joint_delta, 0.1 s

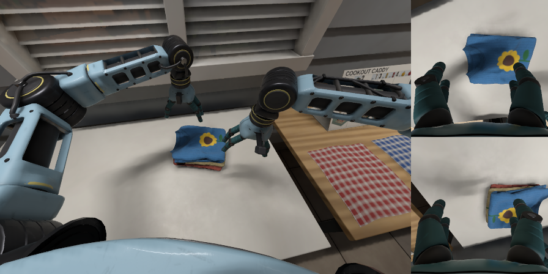R joints 106 40 -97 118 100 -82 -14, 399 -83 199, 4 7 -100, -3 100 7, 112, tips 18 -66 131, 19 66 131, -19 66 131, -19 -66 131. L joints 94 35 -86 90 -90 98 -33, 515 149 209, 4 5 -100, 3 -100 -5, 112, tips 18 66 131, 19 -66 131, -19 -66 131, -19 66 131. Torso joints 685. Base. Head 8 52. Camera 129 10 578, 61 9 -79, 14 -99 0

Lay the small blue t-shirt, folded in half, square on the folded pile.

R512544507527519473483500t500500499i500500500m500501500r500500500 L500610514591520514482500t500500500i500500500m500500500r500499500 B500500500
